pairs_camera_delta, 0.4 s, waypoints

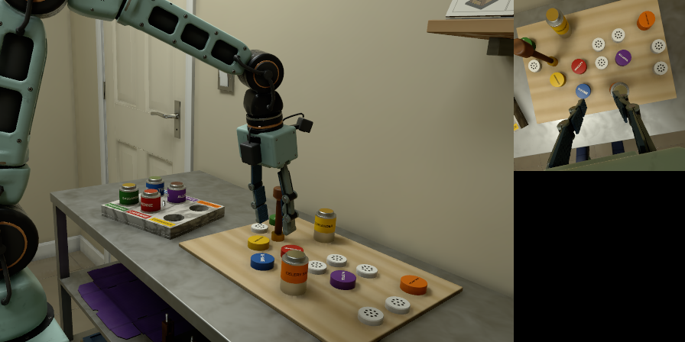R 34 89 884, 11 91 39, 68 22 -70, 61. Base. Camera 450, 5 -97 -25

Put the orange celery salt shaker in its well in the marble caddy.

position x=+40 y=+27 z=-34 rotation rx=-0.3 ry=+3.1 rz=+0.7
